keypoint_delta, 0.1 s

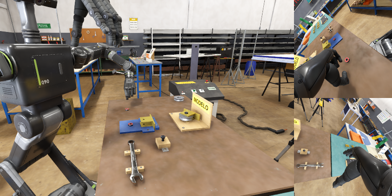R -116 -10 375, 0 100 0, 94 0 -34, 96, tips 15 -12 123, 21 106 124, 4 106 125, -13 107 122, -28 104 102. L -132 337 985, 0 100 0, -8 0 100, 20, tips 16 -22 106, 17 -71 108, 6 -43 74, -10 -40 66, -21 -39 59. Base. Camera 394, 0 32 95, 100 1 0

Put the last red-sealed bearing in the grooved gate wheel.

R500500499 L500499493501500506501500497t500502500i500499500m500500500r500500500l500500500 B500500500
